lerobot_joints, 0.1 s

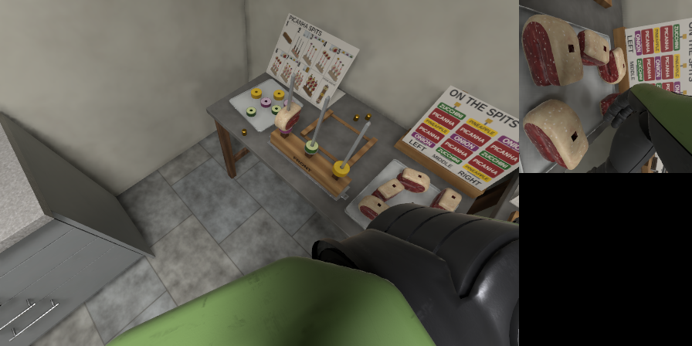R joints -55 59 103 -72 76, 89 -565 141, -56 -35 -75, 65 -75 -14, 70, tips 15 4 125, 21 90 125, 4 89 125, -12 90 121. Torso joints 834. Base. Camera 111 -27 852, 46 -20 -87, -40 -92 0
{"j1.pos": -54.8, "j2.pos": 58.8, "j3.pos": 103.5, "j4.pos": -71.5, "j5.pos": 75.5, "grip.pos": 73, "thumb_x.pos": 14.9, "thumb_y.pos": 4.1, "thumb_z.pos": 124.6, "index_x.pos": 21.0, "index_y.pos": 89.6, "index_z.pos": 124.9, "middle_x.pos": 3.7, "middle_y.pos": 88.8, "middle_z.pos": 125.5, "ring_x.pos": -12.4, "ring_y.pos": 89.6, "ring_z.pos": 121.3, "t1.pos": 834.4, "forward.pos": 0.0, "left.pos": 0.0, "turn_left.pos": 0.0}

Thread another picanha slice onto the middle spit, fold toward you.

{"j1.pos": -56.6, "j2.pos": 60.7, "j3.pos": 105.0, "j4.pos": -72.2, "j5.pos": 77.8, "grip.pos": 74, "thumb_x.pos": 15.4, "thumb_y.pos": 4.2, "thumb_z.pos": 124.6, "index_x.pos": 21.0, "index_y.pos": 89.7, "index_z.pos": 124.9, "middle_x.pos": 3.7, "middle_y.pos": 89.0, "middle_z.pos": 125.5, "ring_x.pos": -12.3, "ring_y.pos": 89.4, "ring_z.pos": 121.1, "t1.pos": 814.2, "forward.pos": 0.0, "left.pos": 0.0, "turn_left.pos": 0.0}
